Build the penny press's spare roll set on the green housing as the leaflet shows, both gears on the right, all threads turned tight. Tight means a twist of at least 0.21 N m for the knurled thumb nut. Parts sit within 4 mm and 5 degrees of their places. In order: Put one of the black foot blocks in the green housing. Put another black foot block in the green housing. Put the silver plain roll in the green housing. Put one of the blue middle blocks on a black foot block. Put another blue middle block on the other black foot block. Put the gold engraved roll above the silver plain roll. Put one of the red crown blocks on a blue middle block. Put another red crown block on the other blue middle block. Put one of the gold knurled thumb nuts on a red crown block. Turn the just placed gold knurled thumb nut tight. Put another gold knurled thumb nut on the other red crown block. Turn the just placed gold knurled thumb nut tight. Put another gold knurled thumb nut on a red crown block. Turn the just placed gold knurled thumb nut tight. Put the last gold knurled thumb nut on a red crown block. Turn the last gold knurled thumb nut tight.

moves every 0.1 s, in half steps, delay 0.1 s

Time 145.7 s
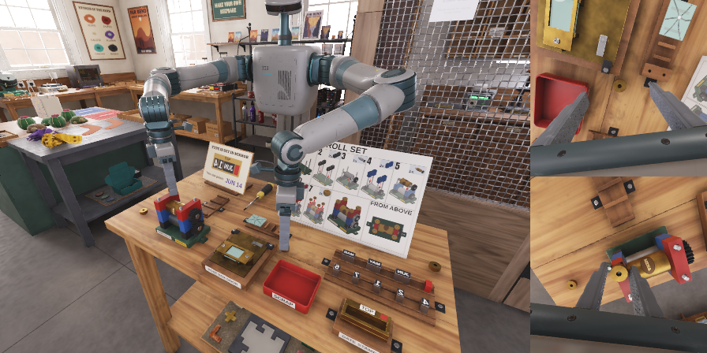C527 R423600421500600500555501416036e403523503 L514617386500600500511500599104e588522422

hold
R499498502
hold
hold
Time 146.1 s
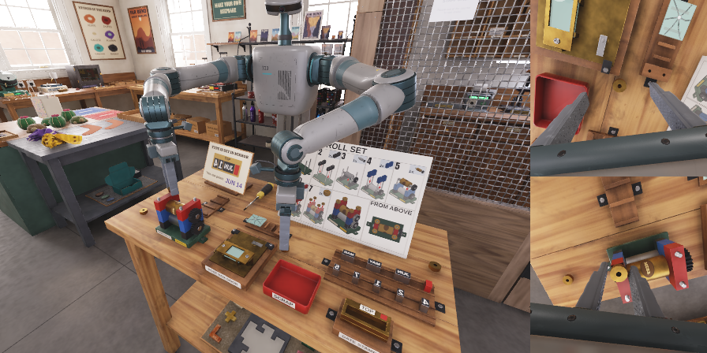C527 R423600421499600500558501418036e403523503 L514617386500600500511500599104e588522422

R499498504498520499484e503496497
R499498504498544499500
R499498504498584499500
R499496504500616500500
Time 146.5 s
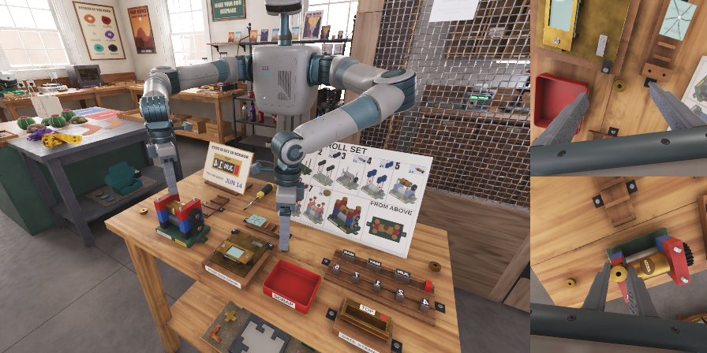C527 R423600421499600500541500409026e403522503 L514617386500600500511500599104e588522422

R499496504500640500492
R499496504500650500500
R499496504500654500500
R499496504500654500500
